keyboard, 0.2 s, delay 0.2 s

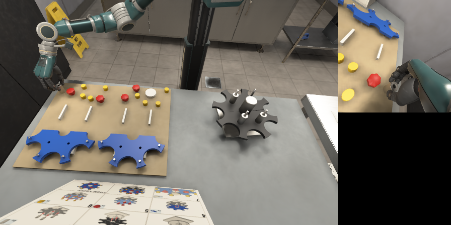R -482 558 544, 2 100 0, -30 0 -95, 18, tips 15 27 125, 24 59 126, 6 61 126, -10 41 66, -22 40 59. Base. Camera 611, 3 81 59, 100 -4 0

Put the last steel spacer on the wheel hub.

> r7 x18 thumb 2 12 -3 index -1 1 -2 middle 0 -6 -1 ring 0 0 -3 little 1 0 -1
